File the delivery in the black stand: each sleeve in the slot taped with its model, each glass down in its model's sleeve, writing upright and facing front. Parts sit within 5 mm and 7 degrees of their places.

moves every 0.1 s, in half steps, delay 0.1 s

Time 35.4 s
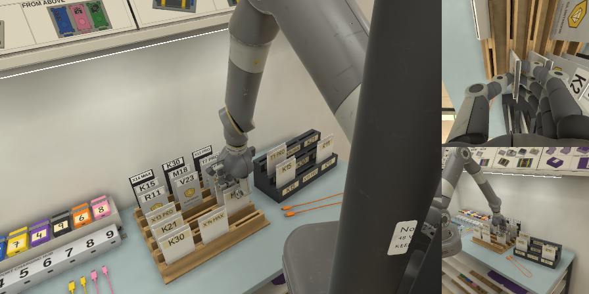C532 R495647426491599514449483584005t500484676i530513678m500512679r470513678e521497364

Rt500499500m500499499r500498500
Rt500504498i500499499m500496498r500498499
Rt500513494i500495497m500492496r500494497
Rt500522490i500492496m500489496r500490496
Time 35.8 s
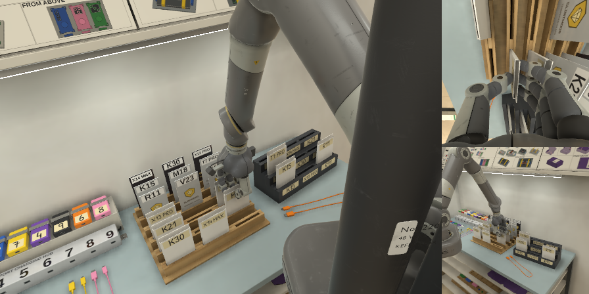C532 R495647426491599514449483584003t500485676i530511678m500511678r470511678e521497364

R502492500t500523489i500490496m500487495r500489496
R502476500r500489495
R500458500
R500444500i500490496
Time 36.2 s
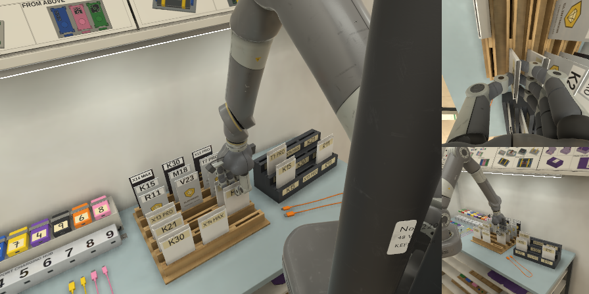C532 R496642426491599514449483584001t500486676i530511677m500511678r470510678e523494361

R503432504
R511420511
R519412523500498500500
R526408533
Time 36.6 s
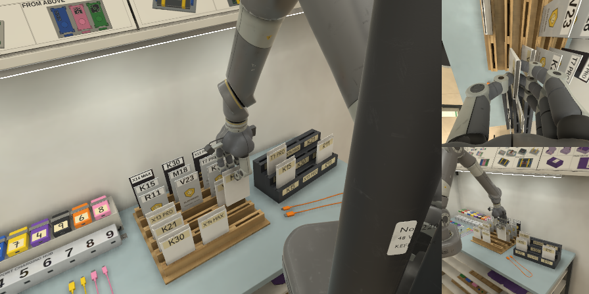C532 R498624429491598515449483584001t500486676i530511677m500511678r470510678e530487353

R531412544502498500500
R535424557502496500500
R538444569
R538466581502496502500
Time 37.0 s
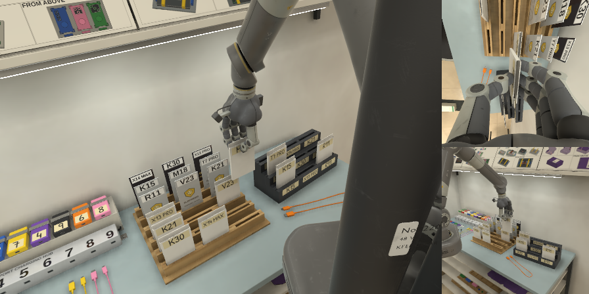C532 R506607443490598516447481582001t500486676i530511677m500511678r470510678e537485352

R546488586e494520546
R558506586500498500500
R565520580500496500500
R569528575500496498500
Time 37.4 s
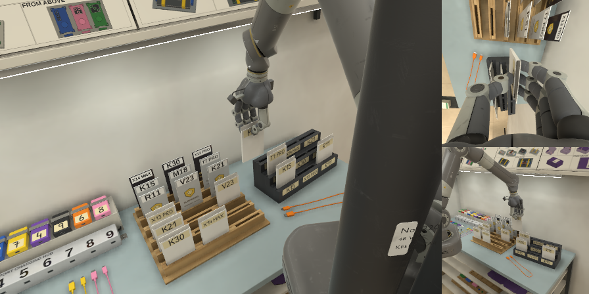C532 R519609462489598515444481581001t500486676i530511677m500511678r470510678e537491364

R565528562498498498500
R549524548498498498500
R530516532498498498500
R513506512
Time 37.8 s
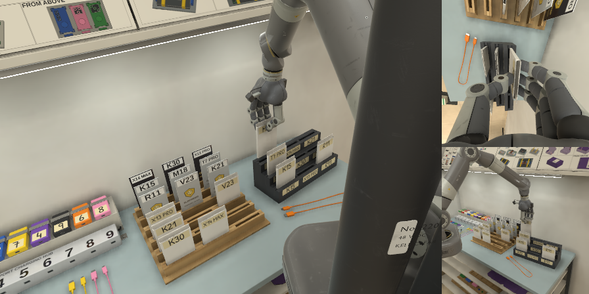C532 R529614471490599512443484580001t500486676i530511677m500511678r470510678e538497376

hold
hold
hold
R500510502
